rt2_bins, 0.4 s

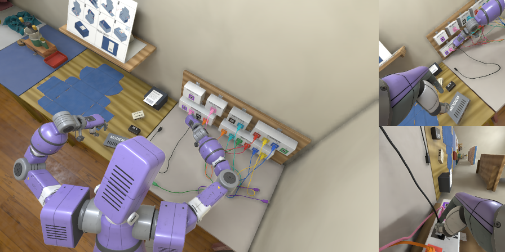R 716 -243 98, 71 -34 -62, 44 90 1, 0, tips 19 37 124, 16 57 125, 6 44 72, -10 40 64. L 457 220 264, 0 -1 -100, -82 57 -1, 15, tips 15 -25 124, 15 -68 125, 6 -43 75, -10 -40 67. Base. Camera -22 -173 1251, 51 -3 -86, 11 -99 10

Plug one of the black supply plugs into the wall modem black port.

0 131 125 127 128 128 128 254 130 143 122 131 112 121 128 128 127 128 128 127 128 128 128 128 128 128 213 128 128 128 128 128 128 128 128 128 128 128 128 128 128 128
